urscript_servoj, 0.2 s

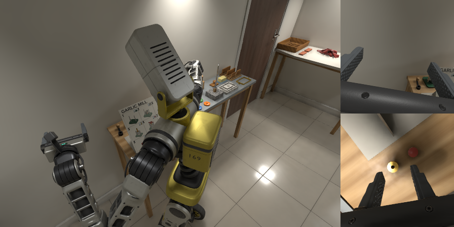R joints 96 78 -121 80 107 -74 48, 362 -492 88, -14 17 -97, 78 63 0, 45. L joints 19 31 27 143 -103 76 -5, 396 219 439, 79 -62 -7, -62 -78 -8, 110. Torso joints 478. Base. Camera -168 489 898, 33 -70 -63, -91 -41 -3
servoj([1.6797, 1.3662, -2.1193, 1.4000, 1.8590, -1.2840, 0.8328]) # right
rq_move(152) # right
servoj([0.3253, 0.5471, 0.4792, 2.4920, -1.8061, 1.3340, -0.0950]) # left
rq_move(0) # left
set_torso([0.478])
set_base([0.000, 0.000, 0.0000])

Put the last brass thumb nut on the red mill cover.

servoj([1.5973, 1.3336, -2.1290, 1.3310, 1.9064, -1.2379, 0.7117]) # right
rq_move(155) # right
servoj([0.3245, 0.5470, 0.4808, 2.4925, -1.8053, 1.3341, -0.0956]) # left
set_base([0.000, 0.000, 0.0002])
